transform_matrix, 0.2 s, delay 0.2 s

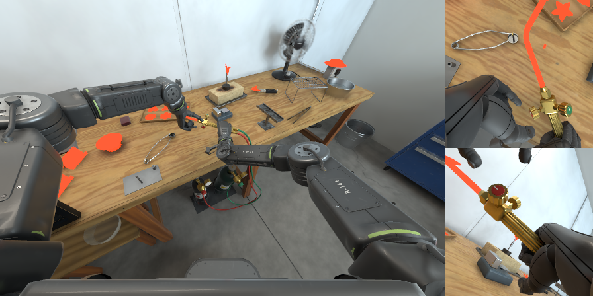R 703 17 868, 81 14 -57, 58 -1 82, 0, tips -8 21 100, 16 27 61, 8 28 51, -8 27 53, -16 25 53. L 634 108 946, 24 -75 -62, -5 -65 76, 23, tips 13 -15 105, 12 -64 105, 5 -37 63, -9 -34 55, -18 -33 50. Base. Head 0 49. Camera 134 1 1357, 66 0 -75, 0 -100 0
right matrix: -0.107 0.579 0.808 0.703 0.991 -0.007 0.137 0.017 0.085 0.815 -0.573 0.868; gripper: 0.000; thumb: -0.008 0.021 0.100; index: 0.016 0.027 0.061; middle: 0.008 0.028 0.051; ring: -0.008 0.027 0.053; little: -0.016 0.025 0.053
left matrix: 0.971 -0.051 0.235 0.634 0.148 -0.647 -0.748 0.108 0.190 0.761 -0.620 0.946; gripper: 0.023; thumb: 0.013 -0.015 0.105; index: 0.012 -0.064 0.105; middle: 0.005 -0.037 0.063; ring: -0.009 -0.034 0.055; little: -0.018 -0.033 0.050
base: 0.000 0.000 0.000
head: 0.001 0.849

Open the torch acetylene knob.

right matrix: -0.123 0.544 0.830 0.699 0.972 -0.103 0.212 0.017 0.201 0.832 -0.516 0.871; index: 0.016 0.026 0.059; middle: 0.008 0.031 0.052; ring: -0.009 0.030 0.049; little: -0.015 0.026 0.050
left matrix: 0.971 -0.049 0.234 0.634 0.152 -0.629 -0.762 0.107 0.184 0.776 -0.603 0.944; thumb: 0.012 -0.015 0.105; little: -0.017 -0.033 0.050
